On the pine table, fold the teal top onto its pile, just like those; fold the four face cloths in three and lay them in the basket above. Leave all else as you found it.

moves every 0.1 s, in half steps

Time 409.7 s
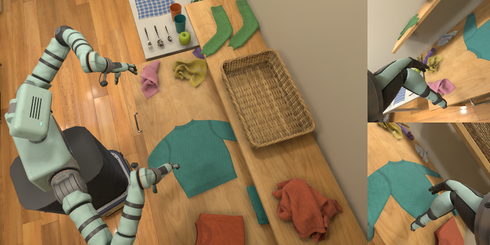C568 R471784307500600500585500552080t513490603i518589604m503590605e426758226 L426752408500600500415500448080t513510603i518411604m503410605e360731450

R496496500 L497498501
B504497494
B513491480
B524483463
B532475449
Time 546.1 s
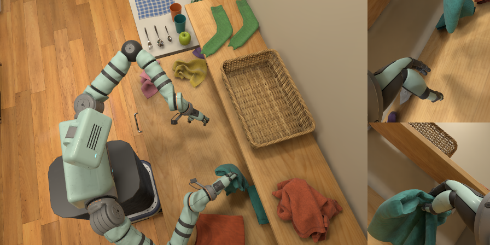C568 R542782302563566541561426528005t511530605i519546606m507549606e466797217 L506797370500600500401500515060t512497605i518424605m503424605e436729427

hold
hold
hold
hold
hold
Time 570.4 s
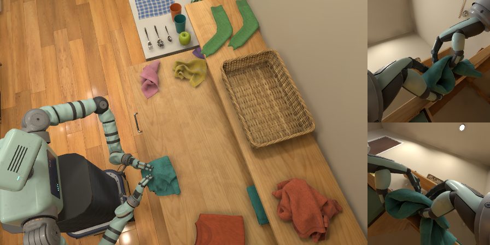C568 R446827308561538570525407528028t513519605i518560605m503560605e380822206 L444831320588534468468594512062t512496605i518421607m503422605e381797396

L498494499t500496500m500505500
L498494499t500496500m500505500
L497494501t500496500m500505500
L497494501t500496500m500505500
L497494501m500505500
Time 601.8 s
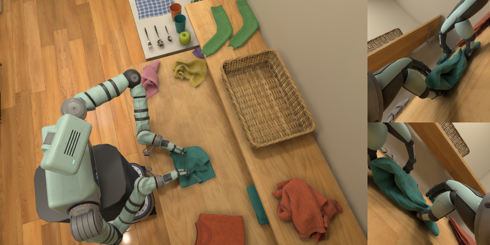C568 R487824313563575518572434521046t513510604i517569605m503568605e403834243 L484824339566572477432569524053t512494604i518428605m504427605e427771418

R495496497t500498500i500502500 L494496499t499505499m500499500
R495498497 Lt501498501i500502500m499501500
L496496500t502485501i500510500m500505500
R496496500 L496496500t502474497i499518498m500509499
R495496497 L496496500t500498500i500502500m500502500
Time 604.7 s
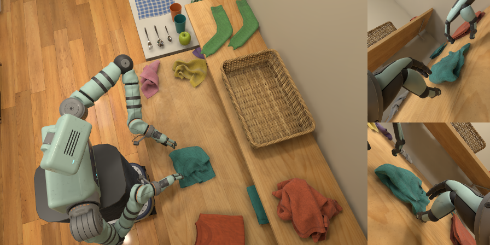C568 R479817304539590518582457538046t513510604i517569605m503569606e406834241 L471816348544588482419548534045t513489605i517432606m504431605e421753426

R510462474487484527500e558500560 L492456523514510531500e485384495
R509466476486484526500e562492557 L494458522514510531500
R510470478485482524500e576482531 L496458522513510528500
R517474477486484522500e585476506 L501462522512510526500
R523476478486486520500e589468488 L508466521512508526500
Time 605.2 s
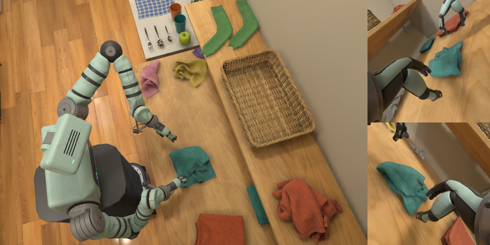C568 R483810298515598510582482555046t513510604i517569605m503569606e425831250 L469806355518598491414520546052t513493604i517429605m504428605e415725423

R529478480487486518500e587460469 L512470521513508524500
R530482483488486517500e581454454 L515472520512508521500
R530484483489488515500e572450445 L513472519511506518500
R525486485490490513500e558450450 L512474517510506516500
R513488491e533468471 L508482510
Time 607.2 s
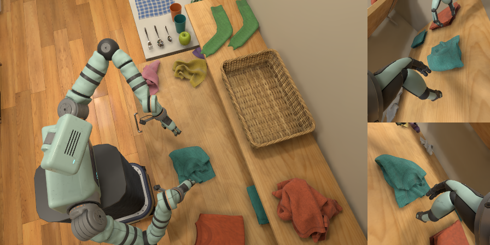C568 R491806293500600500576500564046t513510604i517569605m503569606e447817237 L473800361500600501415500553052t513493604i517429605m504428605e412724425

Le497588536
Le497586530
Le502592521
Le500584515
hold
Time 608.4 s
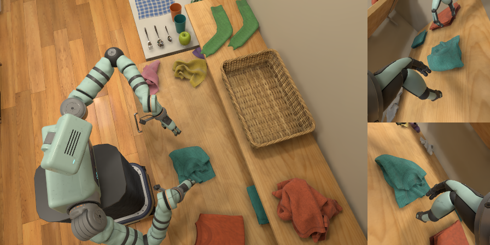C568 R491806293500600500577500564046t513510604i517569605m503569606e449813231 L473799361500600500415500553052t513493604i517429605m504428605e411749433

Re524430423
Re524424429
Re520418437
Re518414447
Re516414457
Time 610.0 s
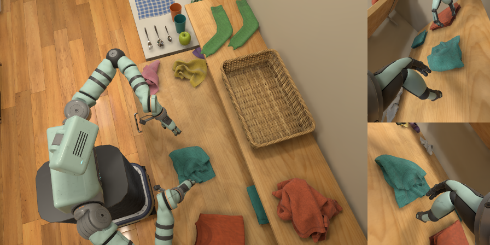C568 R491806293500600500576500564046t513510604i517569605m503569606e459785208 L473799361500600500415500553052t513493604i517429605m504428605e412753434

Re526510501 Le511520505
Re526510501 Le513524506
Re526508501 L498494499e514526504
Re523510502 Le514526504
Re522512504 Le512526503
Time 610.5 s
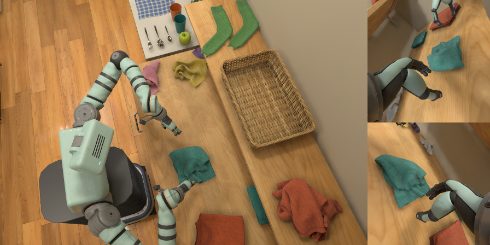C568 R491806293500600500577500564046t513510604i517569605m503569606e466787208 L473799361500600500415500553052t513493604i517429605m504428605e414759436

R498496499e521510503 Le512524503
R498498499e518510504 L496498498e513524501
Re515510505 L498500499e511522501
R497498501 Le509514500
hold
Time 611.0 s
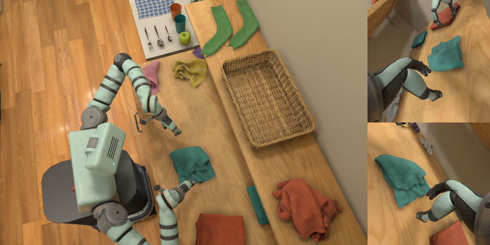C568 R491806293500600500576500564046t513510604i517569605m503569606e470789208 L473799361500600500415500553052t513493604i517429605m504428605e416764437

hold
hold
hold
hold
hold
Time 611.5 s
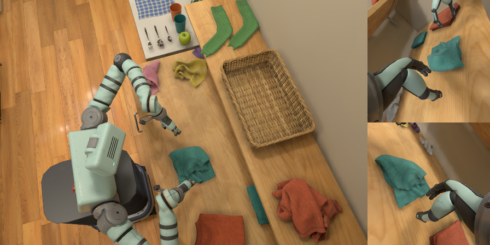C568 R490806293500600500576500564046t513510604i517569605m503569606e470789208 L473799360500600500415500553052t513493604i517429605m504428605e416764437

hold
B493505499
B482512498
B474518497
B474518497
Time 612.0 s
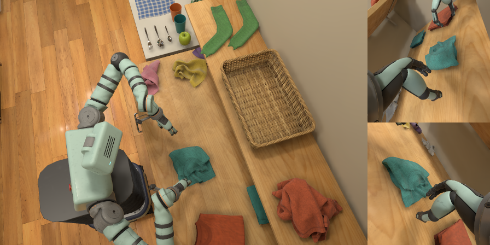C568 R483806294500600500577500564046t513510604i517569605m503569606e462788210 L466799362500600501415500553052t513493604i517429605m504428605e409764439

B483512498
hold
hold
hold
hold
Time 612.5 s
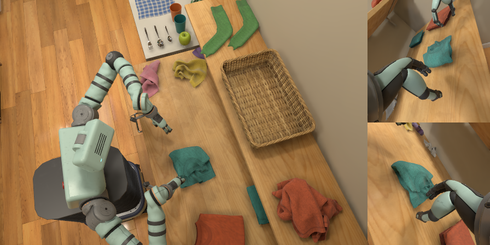C568 R479807296499600500577500564046t513510604i517569605m503569606e457789212 L463800364499600500416499554052t513493604i517429605m504428605e405764440

hold
hold
hold
hold
hold
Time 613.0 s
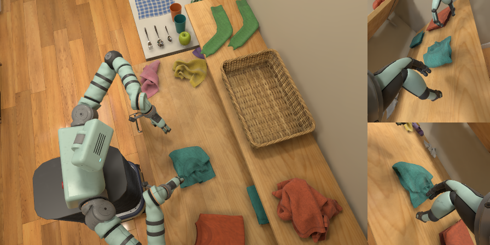C568 R478806296500600500577500564046t513510604i517569605m503569606e456789211 L461800364500600500416500554052t513493604i517429605m504428605e405764440

hold
R497496501501492498500t500505500i500495500m500495500 L511496496500502500500t500494500i500504500m500505500
R500496500502486496500 L528498493500506500500
R502500501503482499500t500501500i501500500m500499500 L537500491502508501500t500494500i500505500m500505500
R504500502503480499500t500509499i500495499m500497499 L541500488502506501500t500496500i500505500m500505500
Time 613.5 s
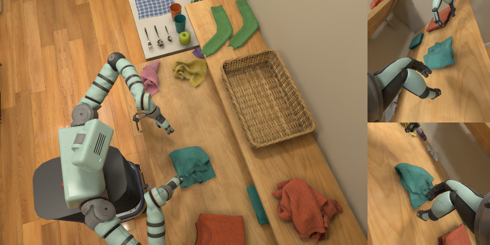C568 R478806296501600501572498569039t513513604i517565606m503564606e456792211 L465800363500600501417499556043t513488604i517432605m504432605e410765438

R504498502503478497500t500501500i500498500m500499500 L542500486502506501500t500492499i500505499m500503499
R501498503504476495500t500507499i500494499m500496499 L540500485502508501500t500499500i500502500m500502500
R501498503504476495500t500498500i500501500m500501500 L542502484502510501500t500494499i500505499m500503499
R503498503503474497500m500501500e503540512 L545502483501510503500t500502500i500499500m500501500
R505500504505474498500 L545504483501510503500i500499500
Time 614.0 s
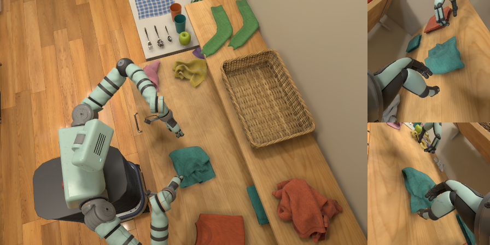C568 R480806297503600505553494585034t513517604i518563605m504563605e455800212 L479801358497600503423496563031t513482604i517439605m504437605e420768431

R504500506506474496500 L544506481502510501500t500503501m500499501
R504500506506472496500 L545506479504510502500
R504498506505472498500 L545504479504510502500
R504500506505472498500 L542504475504510502500
R505500509506472496500 L540506475504510502500
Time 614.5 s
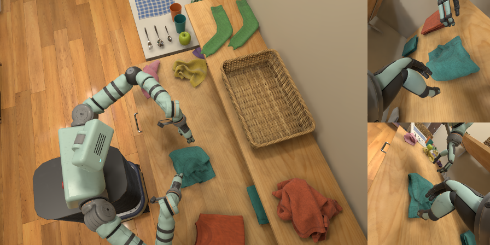C568 R482807299503599512528488595035t513515604i518564605m503564605e456808215 L492803352494600506430492570036t513485605i517437605m504436606e431770420

R504502511508472497500e509536528 L540506475504510502500
R504504511507472499500 L539508474505510503500
R505508513507472499500 L537510473505510503500
R504508515509474500500 L536510475505508504500
R503510517509474500500 L534512474505508504500
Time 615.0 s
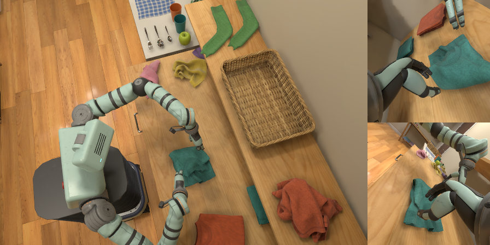C568 R483809302500598520502480598035t513515604i518564605m503564605e457816221 L503806345491599511437485576036t513485605i517437605m504436606e439773406

R502512519507474499500 L531514475505510503500
R502512519506476501500 L527514475507510503500
R502512519508478502500 L525512474507508503500
R502512519506480501500 L524512476505508503500
R501512518506480501500e508520535 L522512477505508503500
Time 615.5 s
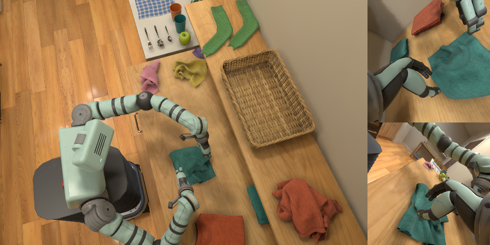C568 R485813307495596526482473595035t513515604i518564605m503564605e460821228 L511810338488598517444479580036t513485605i517437605m504436606e445774388

R501510518506482501500 L519510478506506501500
R497498501500500500500 L494496504500500500500
R500498500
hold
hold
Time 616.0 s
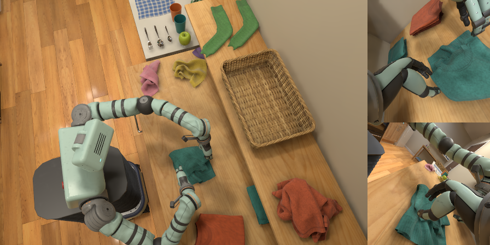C568 R485814308493596527478472593035t513515604i518564605m503564605e460822230 L513811337487597519446477581036t513485605i517437605m504436606e445775384

R498496499
hold
Re502476481
Re503442455
Re500424447
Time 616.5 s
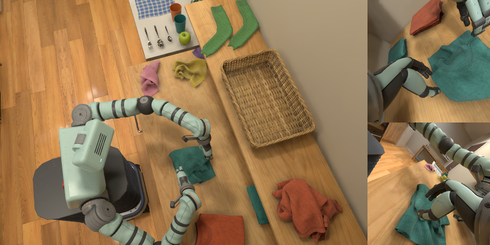C568 R485814308493596527478472593035t513515604i518564605m503564605e460815224 L513811337487597519446477581036t513485605i517437605m504436606e445775384

Re499418453
Re497416463
Re497420472
R497496501e498422481
Re498428490
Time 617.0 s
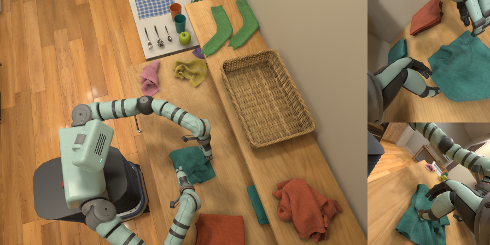C568 R485814308493596527478472593036t513515604i518564605m503564605e459792214 L513811337487597519446477581036t513485605i517437605m504436606e445775384

Re497438497
hold
hold
hold
hold
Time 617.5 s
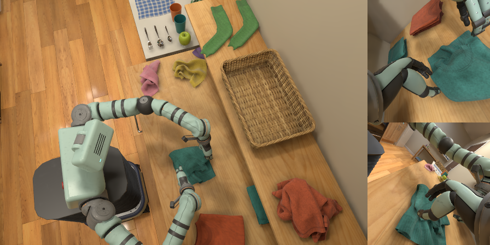C568 R485814308493596527478472593036t513515604i518564605m503564605e458784213 L513811337487597519446477581036t513485605i517437605m504436606e445775384

hold
R498502508500496500500 L503504495
R500508515502492501500 L509514486502502501500
R501510518504490500500 L512520483
R499512517504490500500 L511520485502502501500
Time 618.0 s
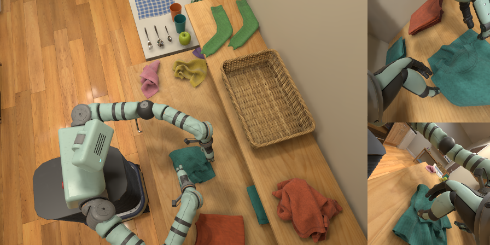C568 R485816310491596528473471592036t513515604i518564605m503564605e460787215 L516814334486597520447476581036t513485605i517437605m504436606e446776377

R498514514502494501500e514514517 L507520490502502501500
R498516510500496500500e509510513 L502520496
R498516508 L497520501
R497518505 L495520502
R497518503 L495520502
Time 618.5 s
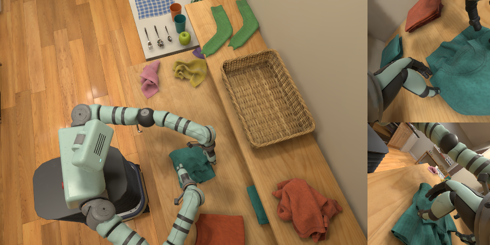C568 R485820313490595529470470590036t513515604i518564605m503564605e462790218 L518820332486597521448475582036t513485605i517437605m504436606e446778370

R498518504 L496516500
R499516502 L493514501
R497512501 L493510501
L492504503
R497500501
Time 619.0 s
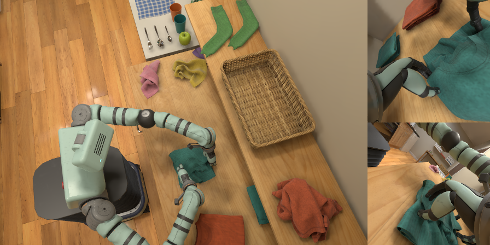C568 R485825313490595529470470590036t513515604i518564605m503564605e462792218 L518825332486597521448475582036t513485605i517437605m504436606e446781370

R497498501
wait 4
R497496503
hold
hold
Rt500501500m500499500 Lt500498500m500502500
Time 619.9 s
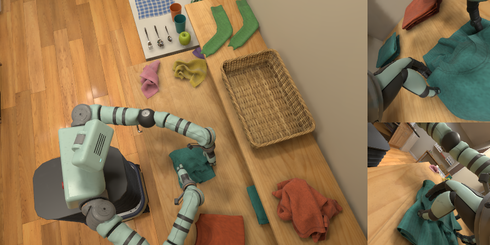C568 R485826313490595529470470590035t513515604i518564605m503564605e462792218 L518825332486597521448475582036t513485605i517437605m504436606e446781370

Rt500505500i500496500m500495500 Lt500494500i500504500m500506500
R497496503
Ri500496500m500495500 Lt500495500i500504501m500506500
Rt500503500i500496500m500495500 Lt500495500i500504501m500506500
Ri500496500m500495500 Lt500495500i500505500m500506500
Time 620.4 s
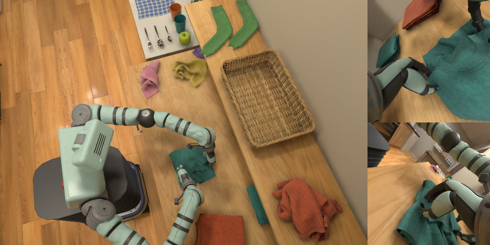C568 R485825314490595529470470590025t513520604i518559605m504557605e462792218 L518825332486597521448475582023t513478605i517441606m504444606e446781370

Rt500503500i500496500m500495500 Lt500496500i500507500m500506500
Rt500503500i500496500m500495500 Lt500495500i500507500m500506500
Rt500503500i500496500m500495500 Lt500495500i500507500m500506500
Rt500503500i500496500m500495500 Lt499495500i500507500m500506500
Rt500503500i500495500m500495500 Lt499495499i500507499m500506499
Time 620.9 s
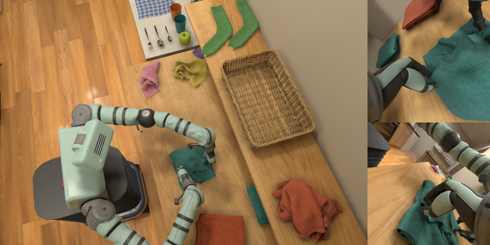C568 R485825314490595529470470590015t513524604i518553605m504550605e462792218 L518825332486597521448475582006t513471605i517451606m504453606e446781370

Rt500504500i500495500m500495500 Lt500494500i500508499m500506499
Ri500495500m500495500 Li500507499m500506500
Rt500504500i500495500m500495500 Lt500494500i500506499m500505500
Rt500504500i500495500m500494500 Lt500493499i500503499m500502499
Ri500494500m500494500 Lt501485495i499509496m500505497
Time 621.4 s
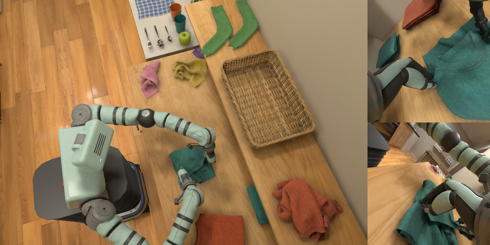C568 R485825314490595529470470590002t513529604i518546606m503542606e462792218 L518825332486597521448475582000t513470606i518457606m503458606e446781370

Rt500504500i500494499 Lt502476491i498514494m501509495
Rt500505500i500493498 Lt503472488i498518492m501510495
Rt500506500 Li497517492
Rt500507500m500498499
Rt500509497m500496497
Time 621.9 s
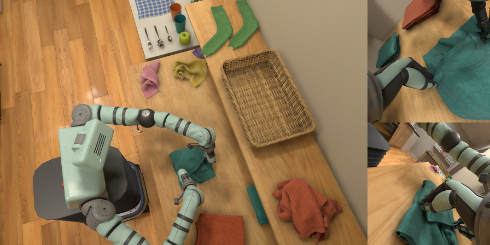C568 R485825314490595529470470590000t513531606i518542606m503540607e462792218 L518825332486597521448475582000t513469606i519458605m506459606e446781370

Rt501517493i498489496m501493496
Rt502525489i497484493m501491495
Ri498484492
L491498505
R498496504t502525489
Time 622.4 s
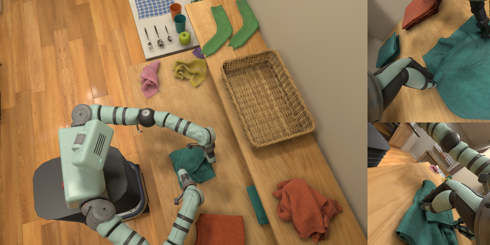C568 R485825314490595529470470590000t513531605i518541605m505539606e462792218 L518825332486597521448475582000t513469606i519458605m506459606e446781371

L493496506
R497498503
L492496503
R497496503 L491496505
R496496505
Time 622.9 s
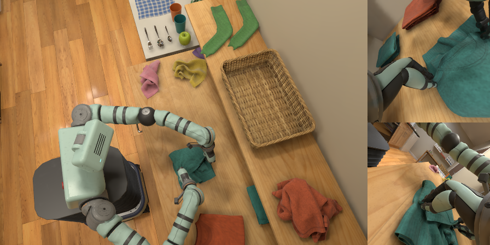C568 R485825314490595529470470590000t513531605i518541605m505539606e462792219 L517825333486597521448475582000t513469606i519458605m506459606e446781373

hold
L492498503
hold
hold
hold
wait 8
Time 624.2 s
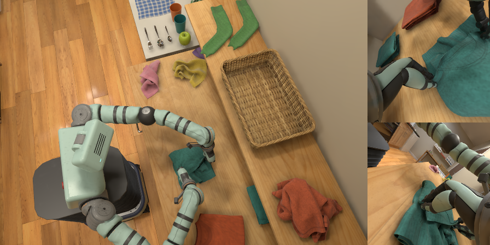C568 R485825314490595529470470590000t513531605i518541605m505539606e462792219 L517825333486597521448475582000t513469606i519458605m506459606e446781373

L492496503
L489496504
hold
hold
hold
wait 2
